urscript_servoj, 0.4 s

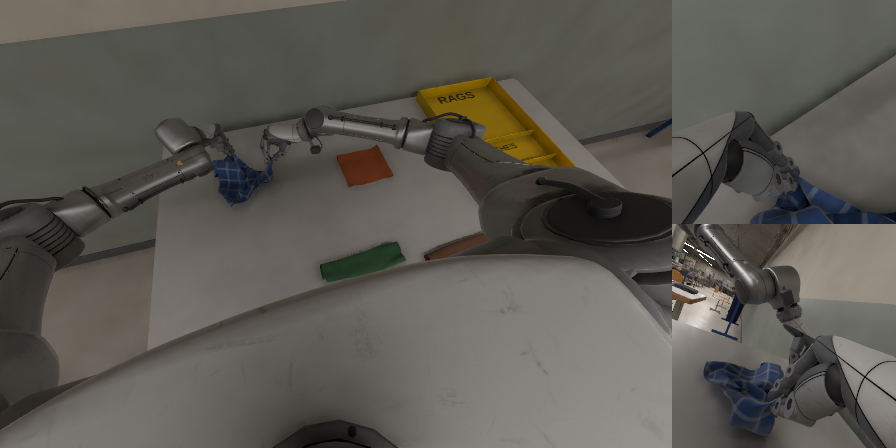R joints 51 34 -60 84 102 -27 -34, 679 28 884, 3 50 -86, 40 78 47, 0, tips 17 41 136, 27 55 136, 8 52 136, -11 47 60. L joints 55 41 -73 79 32 -38 67, 787 163 855, 9 -15 -98, -99 13 -11, 0, tips 17 -42 136, 27 -53 135, 8 -53 136, -11 -45 61. Torso joints 784. Base. Camera 116 -19 1461, 41 -14 -90, -31 -95 0
servoj([0.8852, 0.5932, -1.0408, 1.4707, 1.7716, -0.4706, -0.5975]) # right
rq_move(255) # right
set_thumb([0.017, 0.041, 0.136]) # right
set_index([0.027, 0.055, 0.136]) # right
set_middle([0.008, 0.052, 0.136]) # right
set_ring([-0.011, 0.047, 0.060]) # right
servoj([0.9540, 0.7107, -1.2823, 1.3742, 0.5572, -0.6705, 1.1747]) # left
rq_move(255) # left
set_thumb([0.017, -0.042, 0.136]) # left
set_index([0.027, -0.053, 0.135]) # left
set_middle([0.008, -0.053, 0.136]) # left
set_ring([-0.011, -0.045, 0.061]) # left
set_torso([0.784])
set_base([0.000, 0.000, 0.0000])

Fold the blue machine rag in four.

servoj([0.8846, 0.5925, -1.0406, 1.4696, 1.7720, -0.4709, -0.5992]) # right
set_thumb([0.020, 0.064, 0.128]) # right
set_index([0.023, 0.045, 0.132]) # right
set_middle([0.006, 0.042, 0.130]) # right
set_ring([-0.011, 0.046, 0.060]) # right
servoj([0.9702, 0.7226, -1.3002, 1.3838, 0.5692, -0.6691, 1.1849]) # left
set_thumb([0.020, -0.065, 0.127]) # left
set_index([0.023, -0.043, 0.132]) # left
set_middle([0.006, -0.043, 0.131]) # left
set_ring([-0.011, -0.046, 0.061]) # left
set_base([0.000, 0.000, 0.0003])
